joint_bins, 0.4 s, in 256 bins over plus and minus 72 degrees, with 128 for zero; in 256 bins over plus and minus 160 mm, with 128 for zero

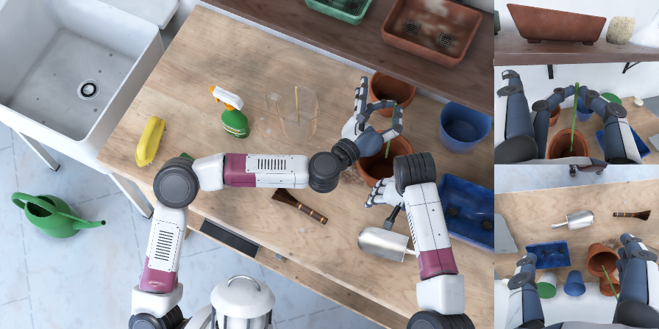R joints 151 17 49 71 -37 -92 -54, 573 -148 1217, 0 0 -100, 0 100 0, 126, tips 0 -75 145, 23 74 147, 0 74 147, -23 74 147. L joints 135 15 71 86 43 47 -1, 749 -39 1317, 95 -29 -14, -29 -96 1, 2, tips 0 11 145, 23 -91 138, 0 -9 147, -23 -97 134. Torso joints 180. Camera 43 -209 2716, 29 27 -92, 47 -87 -10

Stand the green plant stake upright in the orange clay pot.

128 128 128 128 128 128 128 255 128 128 128 128 128 128 128 128 128 128 128 128 125 129 127 132 121 130 134 0 128 128 128 128 128 128 128 128 128 128 128 128 128
